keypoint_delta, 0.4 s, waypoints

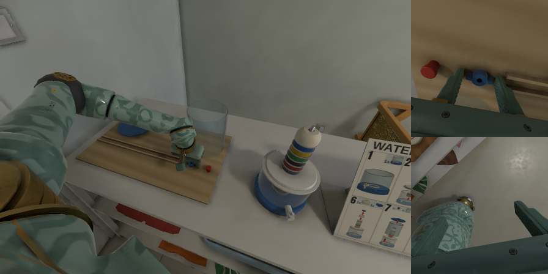R 437 600 -139, 0 100 -1, 72 0 -69, 110. L -58 530 427, 7 98 19, -94 0 35, 51. Base. Head 36 42. Camera 1336, 0 67 74, 100 0 0

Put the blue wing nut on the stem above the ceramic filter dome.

R500500500 L500500500538500486463500514 E500500
